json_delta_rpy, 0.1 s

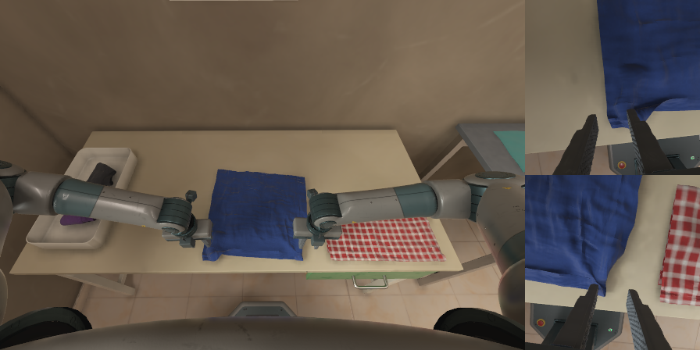R 374 -154 890, 0 -1 -100, -3 -100 1, 39. L 379 209 889, 7 -1 -100, 4 -100 1, 40. Base. Head 0 55. Camera 128 0 1651, 57 0 -82, 0 -100 0

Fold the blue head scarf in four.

{"right": {"position": {"x": 4.6, "y": -0.7, "z": 2.0}, "rotation": {"roll": 0.0, "pitch": 0.0, "yaw": -4.4}, "grip": 0.33}, "left": {"position": {"x": 5.5, "y": 0.7, "z": 1.3}, "rotation": {"roll": -0.2, "pitch": 0.5, "yaw": 3.6}}}
